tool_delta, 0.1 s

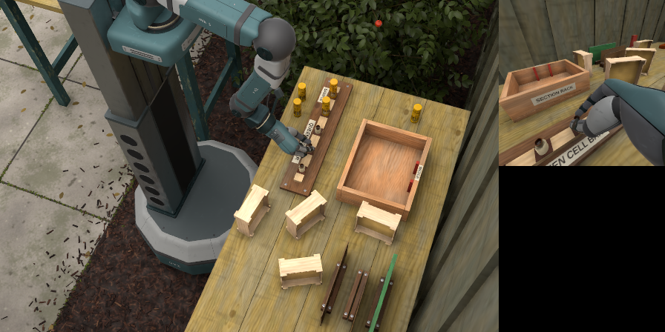R 53 1604 950, 67 71 20, 29 0 -96, 2, tips 15 33 124, 16 57 126, 6 44 71. Camera 1662, -7 87 48, 100 8 0

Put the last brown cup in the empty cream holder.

R499500501500500500498t501507498i501494498m500500500
